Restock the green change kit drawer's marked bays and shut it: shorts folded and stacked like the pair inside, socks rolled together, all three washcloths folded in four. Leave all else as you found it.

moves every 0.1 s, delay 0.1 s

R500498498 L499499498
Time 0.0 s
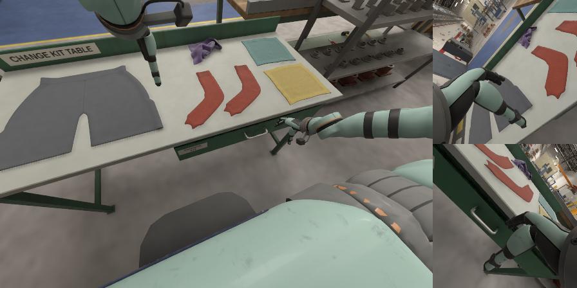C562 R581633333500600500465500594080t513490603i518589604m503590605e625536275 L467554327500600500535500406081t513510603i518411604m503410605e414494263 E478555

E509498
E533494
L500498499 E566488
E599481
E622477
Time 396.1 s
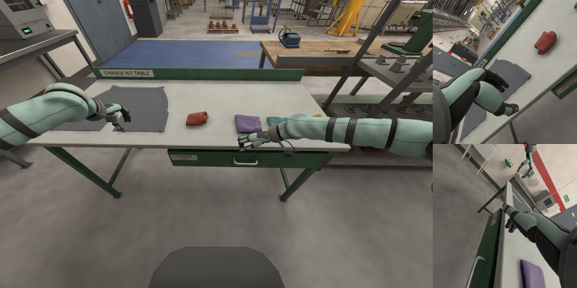C549 R535619341483598510407480532000t554581567i520568588m504571593e610549283 L414593354500600509498509400039t512487604i518435605m503435605e372553264 E500542

R502506496503514505500
R502506496503513505500
R502506497503513505500
R502507497503514505500
R503507498502514504500
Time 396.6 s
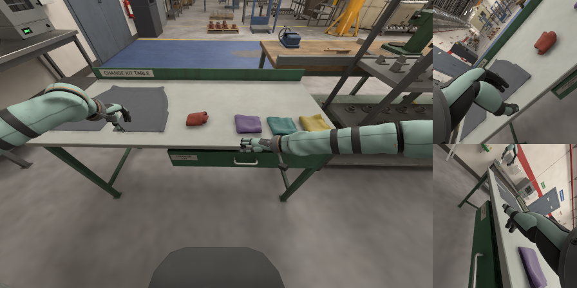C549 R536623340477595520421470553000t554581567i520568588m504571593e609543284 L414593354500600509498509400039t512487604i518435605m503435605e372553264 E500542

R504508499502514504500
R503508498503514505500
R503509498503514505500
R503509498503514504500
R503510498504514503500
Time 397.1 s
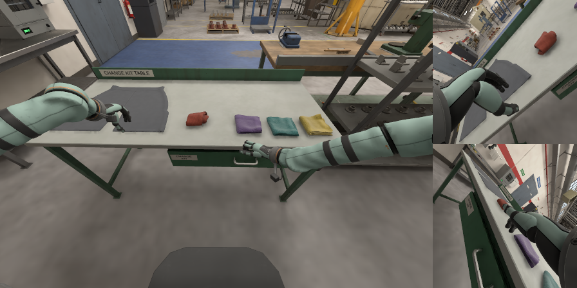C549 R537628340476592531441461571000t554581567i520568588m504571593e605541287 L414593354500600509498509400039t512487604i518435605m503435605e372553264 E500542

R502512499506513503500
R502514501507513503500
R502516502507512502500
R502519502508512502500
R502521503508513502500
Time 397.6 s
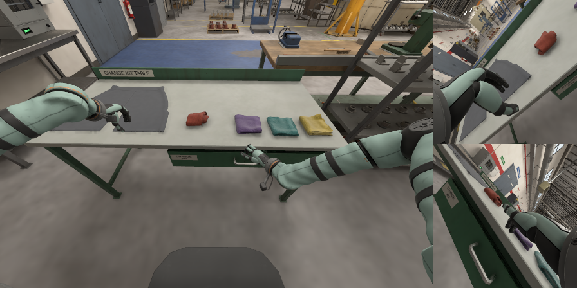C549 R539636341481587546463450578000t554581567i520568588m504571593e602552290 L414593354500600509498509400039t512487604i518435605m503435605e372553264 E500542

R502523505507513502500
R502525506507513502500
R502526506508513502500
R502527507508513502500
R502527508507512502500
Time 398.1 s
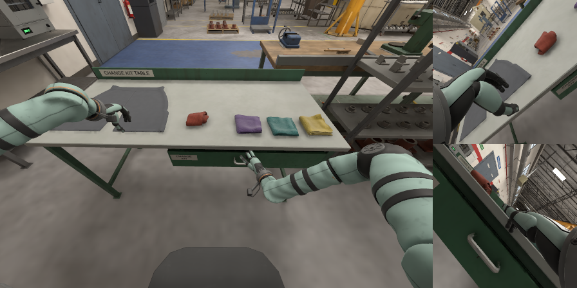C549 R540649345491579561484438577000t554581567i520568588m504571593e594572291 L414593354500600509498509400039t512487604i518435605m503435605e372553264 E500542

R502525508507511502500
R502521506506509502500
R501513503504506501500
R501506501502504500500
R500502500
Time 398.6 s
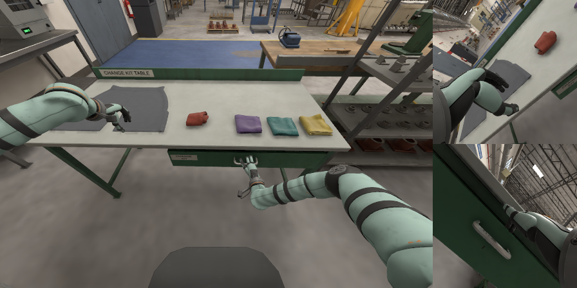C549 R542662349501571570500430571000t554581567i520568588m504571593e585589288 L414593354500600509498509400039t512487604i518435605m503435605e372553264 E500542

hold
hold
R501499502501500501500
R501501504
R500503507503500500500
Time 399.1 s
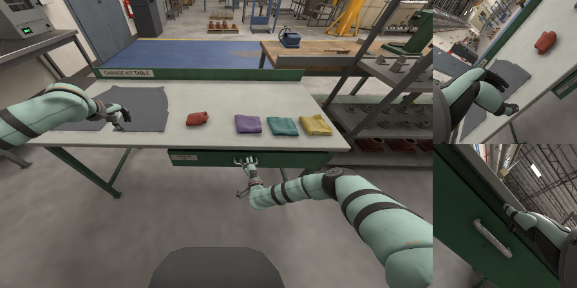C549 R542663350502570571502429570000t554581567i520568588m504571593e583591288 L414593354500600509498509400039t512487604i518435605m503435605e372553264 E500542

R500505510504500500500e486508499
R501508511505500500500
R501510511505500500500
R501511508505500500500
R501511504505500500500
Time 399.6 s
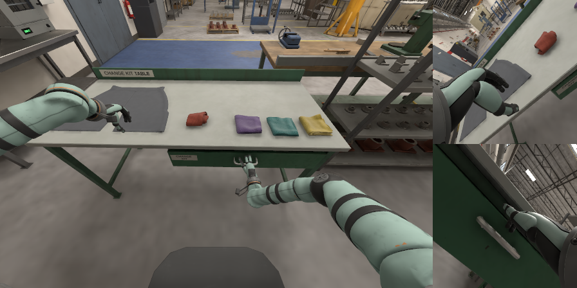C549 R542668356502565576502424565000t554581567i520568588m504571593e576596286 L414593354500600509498509400039t512487604i518435605m503435605e372553265 E500542

R500512501
R500513499
R500513499
R500511500
R501508499
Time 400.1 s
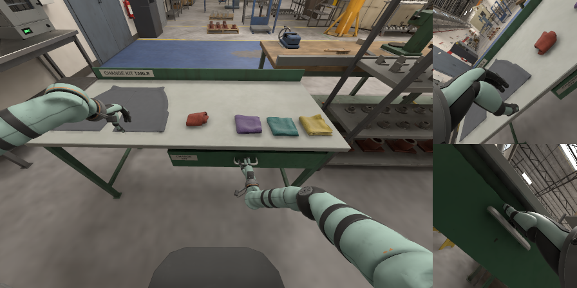C549 R542676357502561579501421561000t554581567i520568588m504571593e568605280 L414593354500600509498509400039t512487604i518435605m503435605e372553265 E500542

R501504499
hold
Rt500499501
Rt500498502
hold
R502499499t502497503
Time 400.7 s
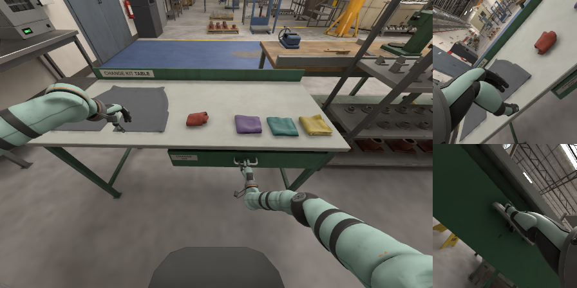C549 R542678358501562579502421562000t552583565i520568588m504571593e565608278 L414593354500600509498509400039t512487604i518435605m503435605e372554265 E500542

R502499497t503496503
R501499495
R501500491t503496503
R501499487
R500499482e507497502
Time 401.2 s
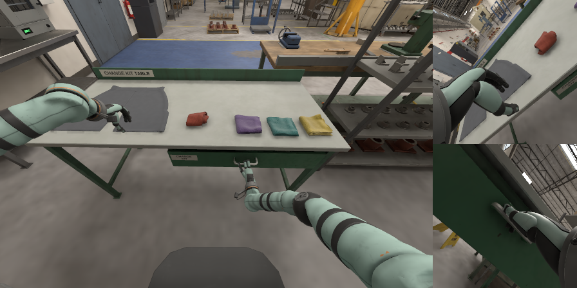C549 R542678355502562579502421562000t553581566i520570589m504571593e566607278 L414593354500600509498509400039t512487604i518435605m503435605e372553265 E500542

R500499478i499496498
R500498474i499494497
R500498475t502497503i499493497
R500499478
R501500479i500495497
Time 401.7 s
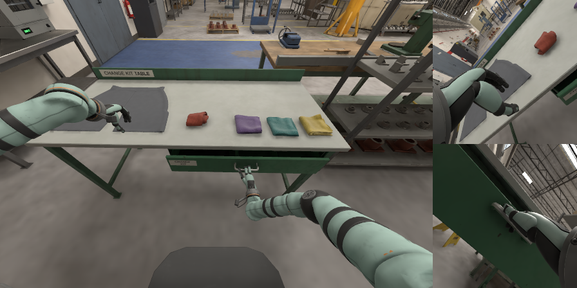C549 R541678346501562578502422562000t554580567i519569589m504571593e572606279 L414593353500600509498509400039t512487604i518435605m503435605e372553264 E500542

R501500479i500495497
R501499478e503501498
R501499478t502497503e502501498
R501499478e502503497
R501500478
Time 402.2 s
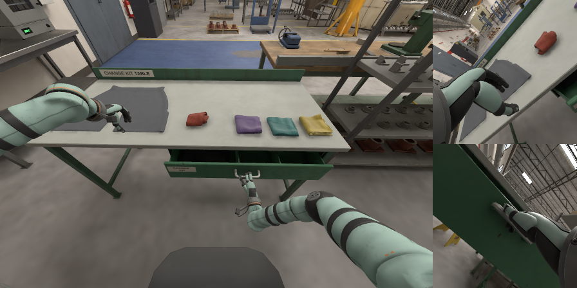C549 R541678336501562578502422562000t554580566i520568588m504571593e575606278 L414593354500600509498509400039t512487604i518435605m503435605e372553264 E500542

R500500479t501497504i499495498
R500500481
R501500483
R501500486i500495498
R501500490
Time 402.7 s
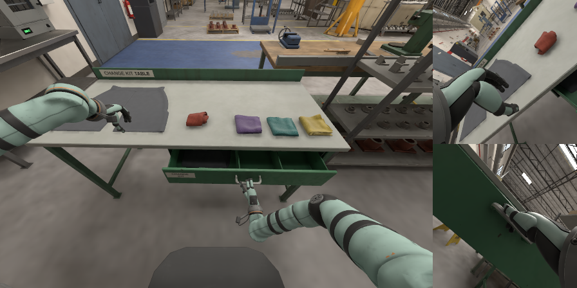C549 R540678327501562578502422562000t554581567i519568588m504571593e577607276 L414593354500600509498509400039t512487604i518435605m503435605e372553265 E500542

hold
hold
hold
B496500500
B484500500
B469501500
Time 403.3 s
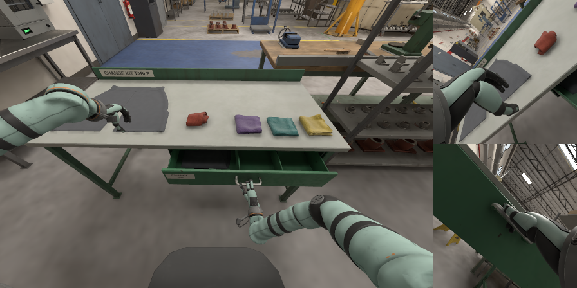C549 R540678326501562578502422562000t554581567i519568588m504571593e578607275 L414593354500600508498509400039t512487604i518435605m503435605e372553264 E500542

B456501500
Rt502495505i500492498 B449500500
Rt502495505 B449500500
B456501500
B468501500
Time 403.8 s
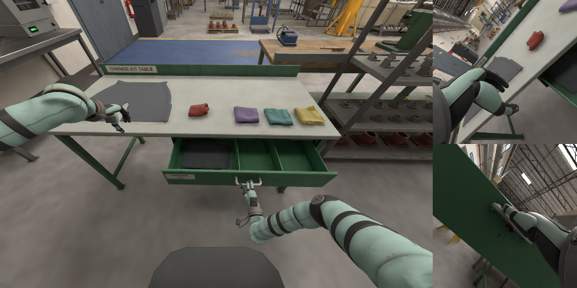C549 R540678327501562579502421562000t555580567i520567588m504571593e578607277 L414592353500600509498509400039t512487604i518435605m503435605e372553265 E500542

B484500500
Ri500498498
R502502502
Ri500500499
Rt501497504i500501501
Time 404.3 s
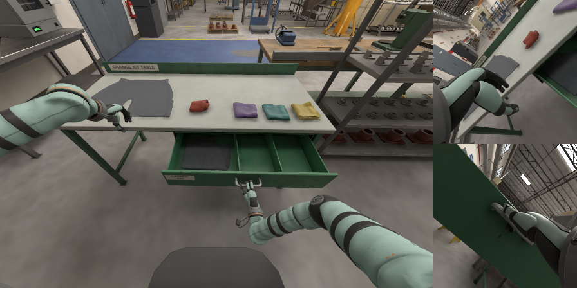C549 R540678326500562579502421562000t555580567i519564586m504571593e578607276 L414593354501600509498509400039t512487604i518435605m503435605e372554265 E500542

Ri500502501
Rt500497505i500502501
Ri500502501
Ri500502501
Rt498497504
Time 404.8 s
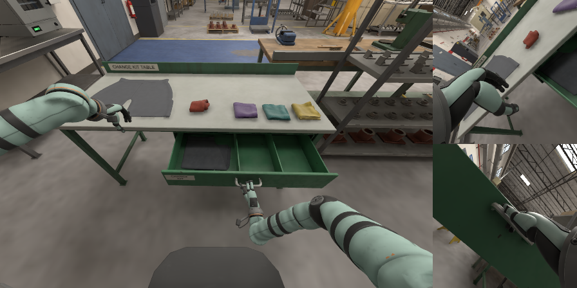C549 R540678326501561579502421561000t555581567i520566587m504571593e578607276 L414593354501600509498509400039t512487604i518435605m503435605e372554265 E500542

R501499500500500500500
hold
R503500502t502496503 B498501500
R504500503 B497503500
R505499504t502497503 B496504500
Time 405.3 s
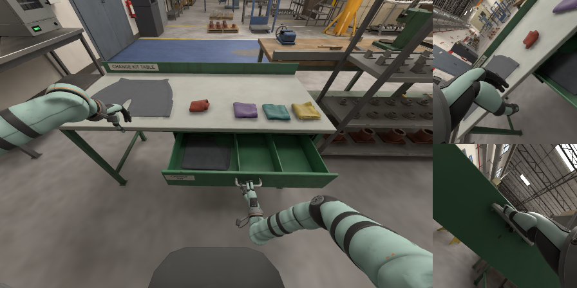C549 R540678326500561579502421561000t553580568i520567588m504571593e577607276 L414593354500600509498509400039t512487604i518435605m503435605e372554265 E500542

R506500505 B494504500
R507500507 B493505500
R508500508t502497502 B492506500
R509500509 B491507500
R509500510 B490508500
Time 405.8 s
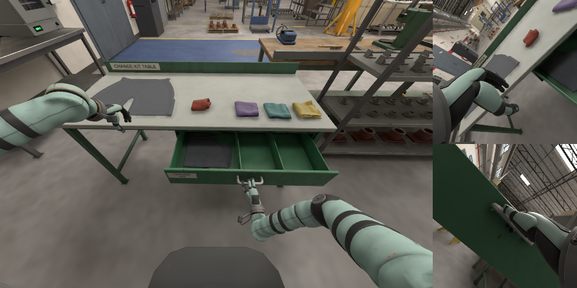C549 R543678329500561579502421561000t554580568i520567588m504571593e579606276 L414593354500600509498509400039t512487604i518435605m503435605e372554265 E500542

R510499511t502498502 B489509500
R510499511t502498502 B489509500
R510500511 B488509500
R511500512t502498502 B488509500
R512499512 B488510500
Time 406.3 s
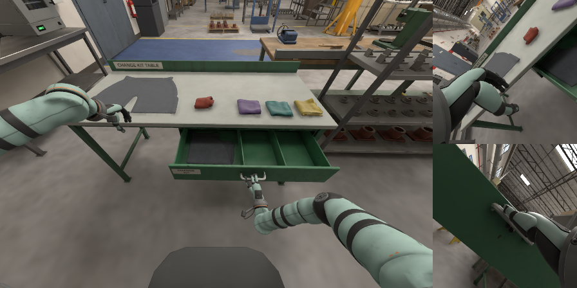C549 R548678335500561579502421561000t553580567i520567588m504571593e580605277 L414593354500600509498509400039t512487604i518435605m503435605e372554265 E500542

R512499512 B488510500
R511500512e498498503 B487510499
R511500512e497498503 B487510499
R510499511t501498502 B488509500
R510499511 B489509500
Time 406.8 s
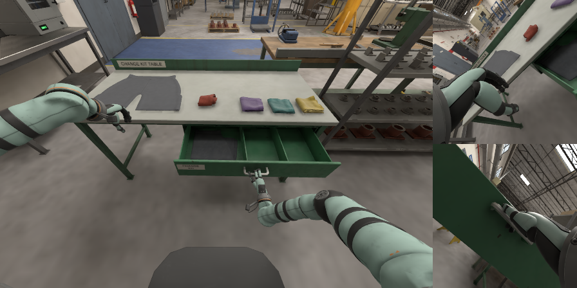C549 R554678342500561579502421561000t555580567i520567588m504571593e580604278 L414593354501600509498509400039t512487604i518435605m503435605e372554265 E500542

R510499511 B490509500
R509499509t501498501 B490508500
R508499509 B491507500
R507499508 B492506500
R506500506 B493505500
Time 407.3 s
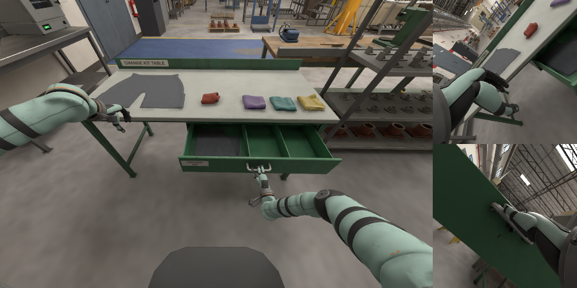C549 R558678348500561579502421561000t554580567i520567588m504571593e581604279 L414593354501600509498509400039t512487604i518435605m503435605e372554265 E500542

R505500505 B495504500
R504499503t501499501 B496503500
R503499502 B497502500
R502499501
hold
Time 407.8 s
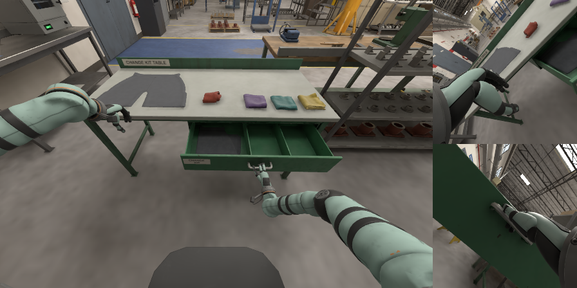C549 R561678350500561579502421561000t554580567i520567588m504571593e580604278 L414593354501600509498509400039t512487604i518435605m503435605e372554265 E500542

hold
R501499498500500500500
R501498497
R500498494
R500499491
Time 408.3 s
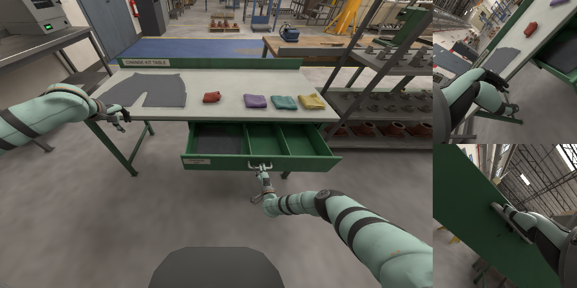C549 R561678350500561579502421561000t555580567i520568588m504571593e581603278 L414593354500600509498509400039t512487604i518435605m503435605e372554265 E500542

R501499488t500500501
R501498485
R500498484
R500498484t500499501i499496498
R501498485t500499501
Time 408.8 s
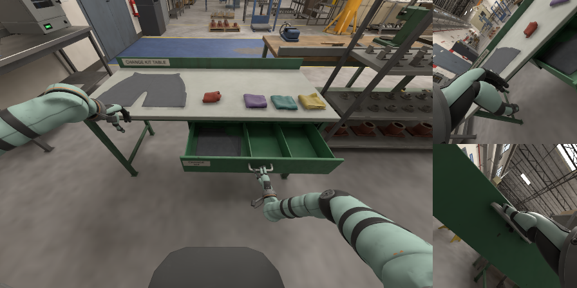C549 R560678345501562579502421562000t555580568i520570589m504571593e583603277 L414593353500600509498509400039t512487604i518435605m503435605e372553264 E500542

R501498485i500495497
R500498486
R500498487t499500500
R501499490
R501499493t499500500i500496498
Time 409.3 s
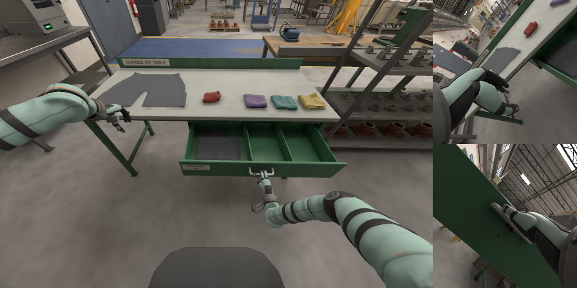C549 R560678339500562579502421562000t554580568i520568588m504571593e586603276 L414593353500600509498509400039t512487604i518435605m503435605e372553264 E500542

hold
hold
R501498494e498500501
R501498491i499496498
R500498491
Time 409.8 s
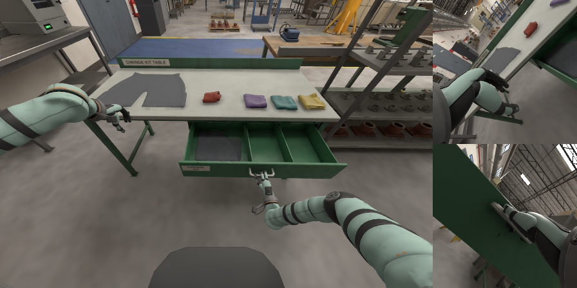C549 R560678338500562579502421562000t554580567i520568588m504571593e586602276 L414593354500600509498509400039t512487604i518435605m503435605e372553264 E500542

R500498491
R501499491t501500500
R501499491
R501498491
R501498491
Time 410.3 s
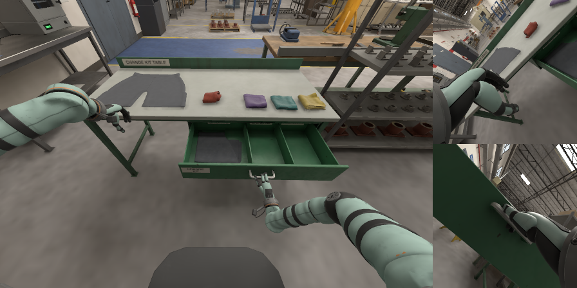C549 R560678335501562579502421562000t554581567i519567588m504571593e587603276 L414593354500600509498509400039t512487604i518435605m503435605e372553264 E500542

Ri500497499
hold
hold
R500499494
R500499492
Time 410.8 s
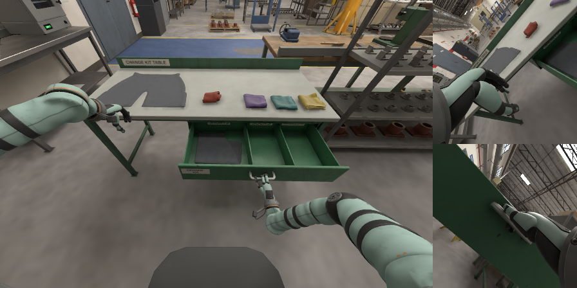C549 R560678333501562579502421562000t554580567i519567588m504571593e587603275 L414593354500600509498509400039t512487604i518435605m503435605e372553264 E500542

R501498491i500497499
R501498491
R500498491
R500498491
R501499491i500497498
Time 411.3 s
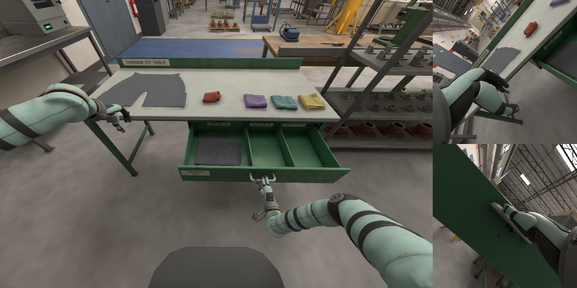C549 R560678331501562579502421562000t554580567i519568588m504571593e588603275 L414593354500600509498509400039t512487604i518435605m503435605e372553264 E500542

R501498491
hold
hold
hold
R500499494
R500499492
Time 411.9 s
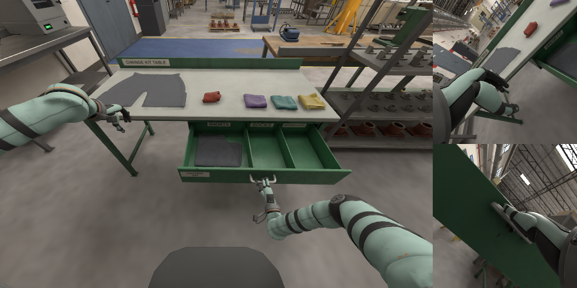C549 R560678329501562579502421562000t554580567i520567588m504571593e589603274 L414593354500600509498509400039t512487604i518435605m503435605e372553264 E500542

R501498491
R501498491i500497499e499501500
R500498491
R500498491
R501498491
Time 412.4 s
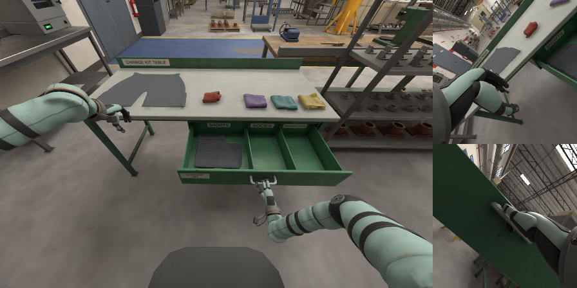C549 R560678326501562579502421562000t554581567i520568588m504571593e589603274 L414593354500600509498509400039t512487604i518435605m503435605e372553264 E500542

R500498492
R500498493
Rt500499500
hold
hold
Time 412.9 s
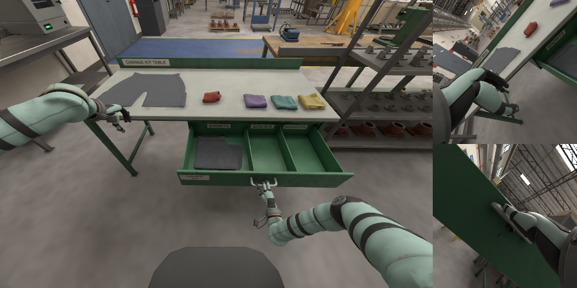C549 R560678324501562579502421562000t554580567i520568588m504571593e590603273 L414593354500600509498509400039t512487604i518435605m503435605e372553264 E500542

R501496501
R501492504t499500500
R500483503t500500501
R500474501
R501467499498500500500i500501500e517473512
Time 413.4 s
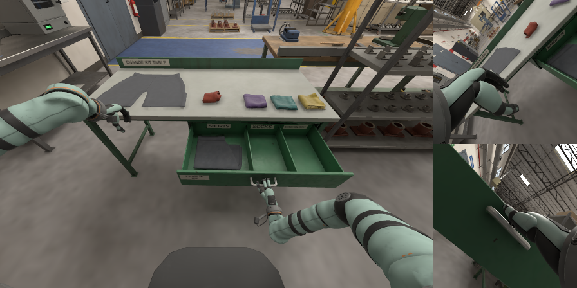C549 R560673326501562579502421562000t554580567i519565587m504571593e591601275 L414593354500600509498509400039t512487604i518435605m503435605e372553265 E500542

R501462499495500500500i500502501e519466514
R500460498493500500500e521464512
R500462497493500499500e520464509
R501465497493500499500t500500499e516467506
R501470497494500500500i500501500e513471504
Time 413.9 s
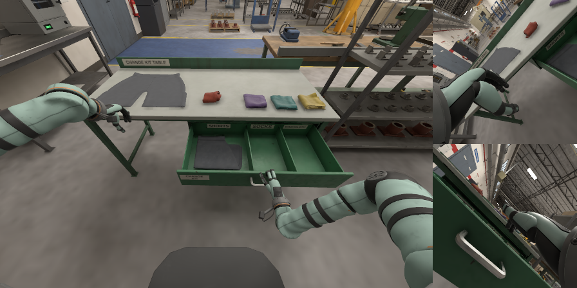C549 R560653325501570571502429570000t554580568i519567588m504571593e603583280 L414593354500600509498509400039t512487604i518435605m503435605e372554265 E500542

R500479497496500500500
R500487498
R500493499
R501497500500500500500
hold
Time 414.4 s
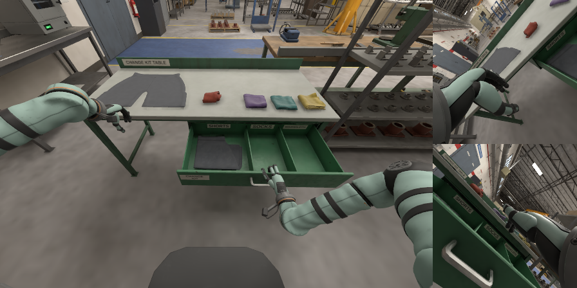C549 R560645324501574567502433574000t554580567i520568588m504571593e607573281 L414593354500600509498509400039t512487604i518435605m503435605e372554265 E500542

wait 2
Rt506493505i500502505m500501501
Rt510470520i499509514m500505506
Rt497444534i499516516m499511510
Rt466426533i498518510m499516510
Rt454436520i499511503m499511506
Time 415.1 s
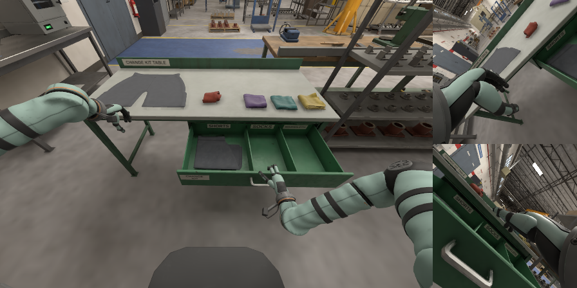C549 R560645324501574567502433574009t563555584i519578601m504576599e607573281 L414593354500600509498509400039t512487604i518435605m503435605e372553265 E500542

Rt462461506m500507503
Rt481480498m500503501
Rt490491497
hold
R498497499500499501500t496498499
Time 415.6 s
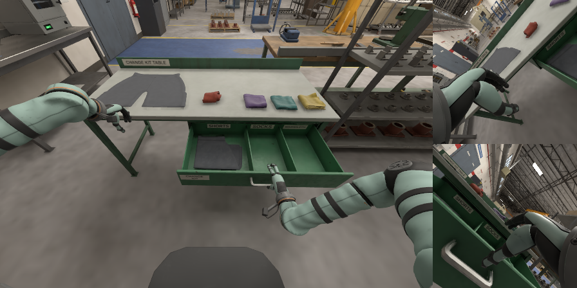C549 R560645324501574567502433574080t517492604i518589604m503589605e607573281 L414593354500600509498509400039t512487604i518435605m503435605e372553265 E500542

R493495501501497503500
R486492504501494505500e501499500
R479489505502490508500e503498498
R472485505502487510500e503497498
R466480505502484512500e503496498
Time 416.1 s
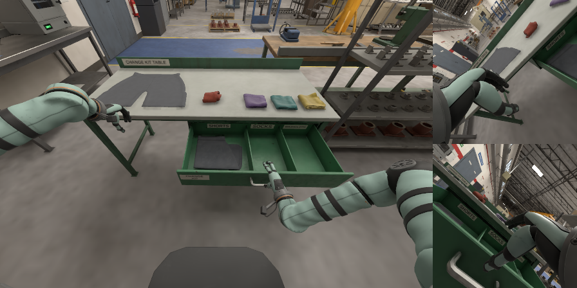C549 R553643326489573568500432573080t513489603i518589604m503590605e608573281 L414593354500600509498509400039t512487604i518435605m503435605e372553265 E500542

R462477504501480513500e504496498
R459474501500477513500e505495497
R458472497499475513500e506495497
R459471493498473511500e506494496
R462472488496472508500e506494496
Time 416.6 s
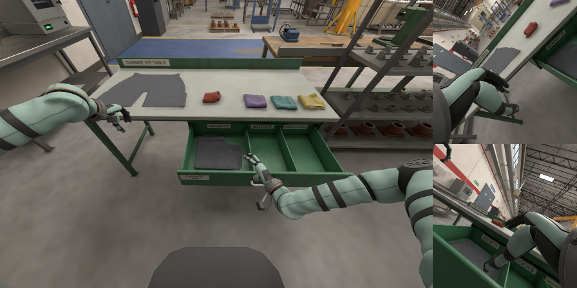C549 R530630328449565557489430570080t513489603i518589604m503590605e610570279 L414593354500600509498509400039t512487604i518435605m503435605e372553265 E500542

R468473485494472505500e507492495
R475476481491473501500e508492494
R482479479487475497500e508491494
R490483479484478493500e509491493
R500486481483483488500e508490493
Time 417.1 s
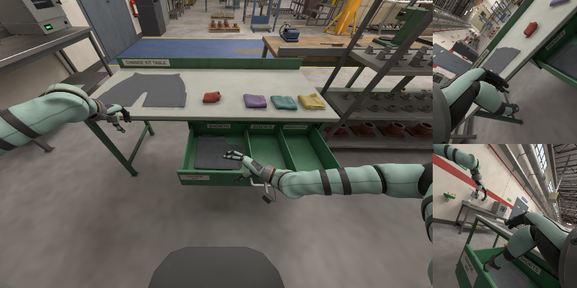C549 R513617319427566514458439567080t513489603i518589604m503590605e614566276 L414593354500600509498509400039t512487604i518435605m503435605e372554265 E500542

R509489485483489483500e509489492
R517492491484496479500e508490492
R523493497487503477500e507490493
R530493504490510476500e507489493
R536491512493516476500e506490493
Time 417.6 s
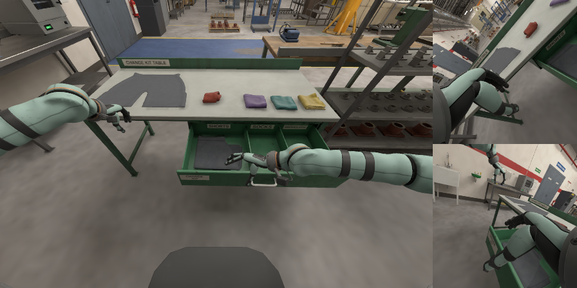C549 R520613312452585481435479573080t513489603i518589604m503590605e619560272 L414593354500600509498509400039t512487604i518435605m503435605e372554265 E500542

R540487516497520477500e505490493
R541483518500522479500e506490493
R540480520504524482500e505491494
R538477519507523485500e503492495
R535476517508522488500e503494495
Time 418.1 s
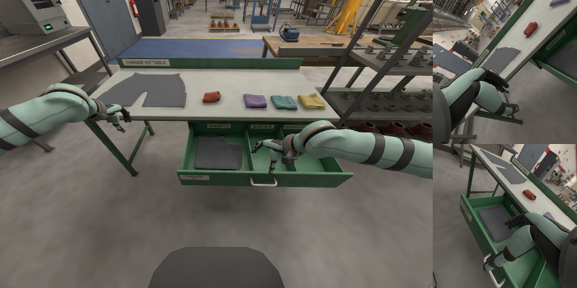C549 R543606321483598489465505593080t513489603i518589604m503590605e623554267 L414593354500600509498509400039t512487604i518435605m503435605e372554265 E500542

R530477513508519491500e502495496
R525479510508516493500e503496496
R519483507507513495500e500498499
R513488504505508496500e501499499
R507493502502504498500
